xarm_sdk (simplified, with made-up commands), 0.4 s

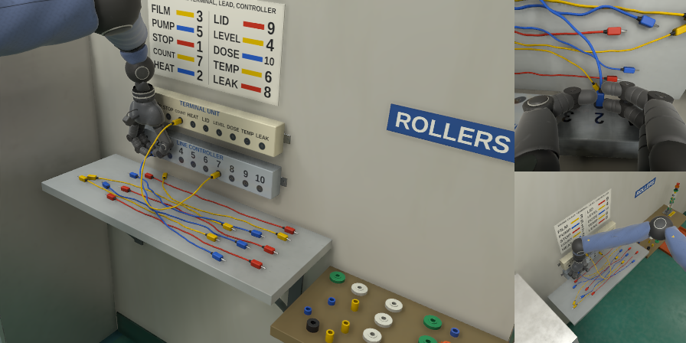R 935 34 91, 13 3 -99, -17 98 1, 6, tips 0 -16 158, 15 11 159, -15 15 160. Base. Camera 162 -1105 697, 66 61 -43, 70 -72 5
arm.set_servo_cartesian([934.8, 33.9, 90.9, 179.6, 7.4, -170.0])
arm.set_gripper_position(36)
arm.move_thumb(0.0, -16.1, 157.6)
arm.move_index(15.2, 10.6, 159.1)
arm.move_middle(-15.2, 15.1, 160.0)
base.move(0.0, 0.0, 0.0)

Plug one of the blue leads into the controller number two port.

arm.set_servo_cartesian([933.0, 34.4, 92.7, 179.5, 7.3, -170.1])
arm.set_gripper_position(136)
arm.move_thumb(0.0, -24.3, 159.2)
arm.move_index(15.2, 22.6, 160.5)
arm.move_middle(-15.2, 23.8, 160.0)
